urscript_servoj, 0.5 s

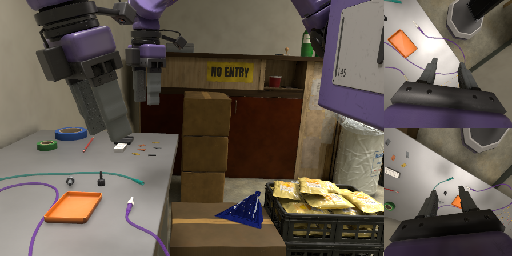R joints 146 1 12 94 7 -63 -7, 531 -176 209, -1 0 -100, -63 78 0, 51. L joints 137 -7 3 78 39 -87 69, 534 153 215, -25 -16 -95, -68 73 6, 51. Torso joints 735. Camera 420 551 309, 0 -97 -23, -100 -1 3
servoj([2.5485, 0.0249, 0.2158, 1.6397, 0.1222, -1.0958, -0.1150]) # right
rq_move(117) # right
servoj([2.3986, -0.1141, 0.0488, 1.3686, 0.6888, -1.5178, 1.2108]) # left
rq_move(117) # left
set_torso([0.735])

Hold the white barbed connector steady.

servoj([2.3864, -0.0334, 0.3187, 1.5620, 0.0089, -1.0078, -0.3147]) # right
rq_move(141) # right
servoj([2.2383, -0.1397, 0.0587, 1.2855, 0.8286, -1.4861, 1.5350]) # left
rq_move(141) # left
